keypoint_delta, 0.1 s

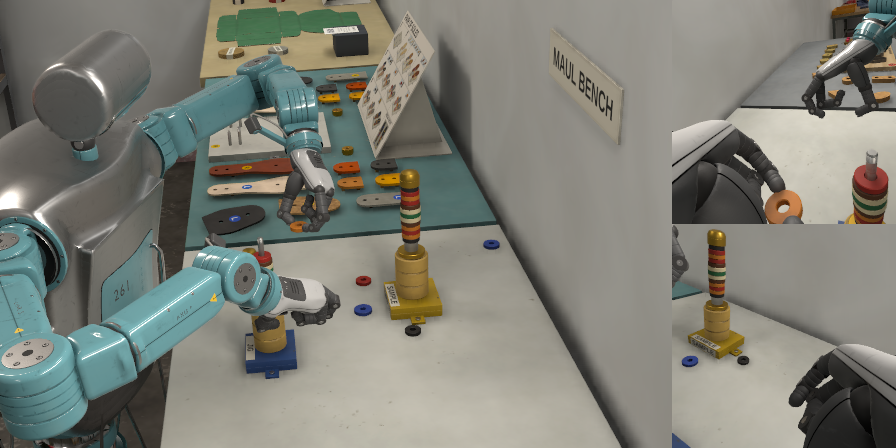R -99 751 1239, -12 86 49, 97 -1 25, 32, tips 16 14 108, 16 79 108, 6 43 74. L -101 700 1447, -35 87 -35, -70 1 72, 14, tips 17 -26 107, 17 -66 108, 7 -45 62. Base. Camera 902, -2 43 90, 100 5 0

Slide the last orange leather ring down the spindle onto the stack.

R500500500495500499504500501t499500500i500500500m500501499 L482481468504500497481500515t499495498i501508497m500500500
